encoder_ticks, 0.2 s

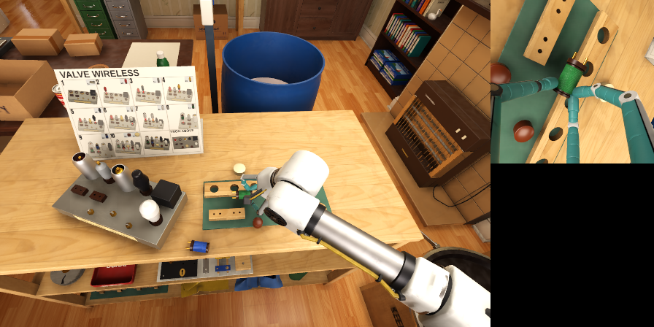R joints 104 105 -108 128 74 -58 51, 477 -516 61, 48 7 -87, 80 -43 41, 15, tips 0 -28 199, 3 5 198, -5 5 198. Torso joints 329. Base. Camera 185 -302 674, 50 -33 -80, -50 -87 4
3231,3239,823,3500,2890,1387,2630,15,0,-28,199,3,5,198,-5,5,198,329,0,0,2048

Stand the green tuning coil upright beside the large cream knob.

3252,3290,812,3514,2891,1454,2371,17,0,-9,193,-17,-10,187,13,-8,188,330,0,0,2048
